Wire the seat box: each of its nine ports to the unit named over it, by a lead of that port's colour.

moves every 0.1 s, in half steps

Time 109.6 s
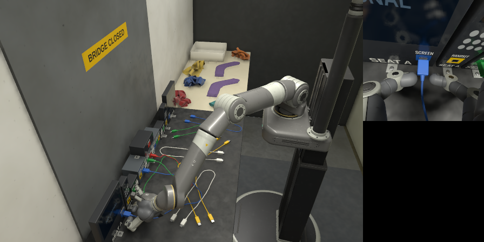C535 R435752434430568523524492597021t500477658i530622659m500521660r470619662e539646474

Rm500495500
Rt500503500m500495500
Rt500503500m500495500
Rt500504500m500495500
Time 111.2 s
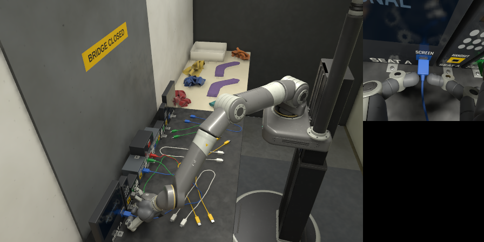C535 R435752433430568522524493597013t500480659i530619662m500516661r470617663e539645474

Rr500512490
hold
Ri500504496
Ri500506495r500502498
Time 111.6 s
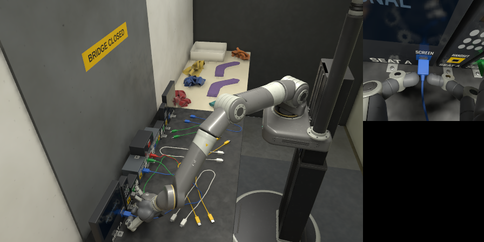C535 R435752433430568522524493597013t500480659i530622660m500516661r470624658e539645474

hold
hold
hold
R499496501
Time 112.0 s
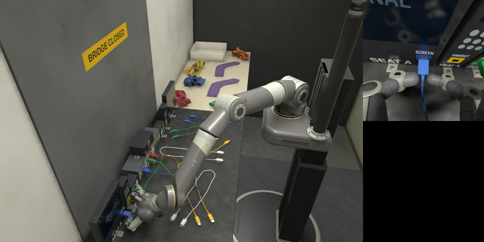C535 R435752433430568522524493597013t500480659i530627655m500516661r470624658e539645474

R497494503
R493494504
R490494504
R484494507
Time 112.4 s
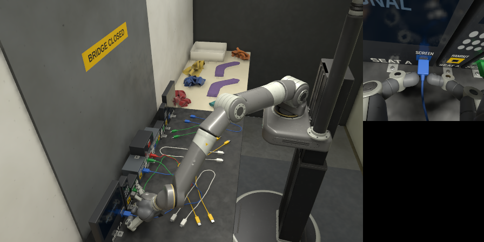C535 R435751433431568522524493597013t500480659i530627655m500516661r470624658e539645474

R479494506
R476498506
R473498509
R473498509
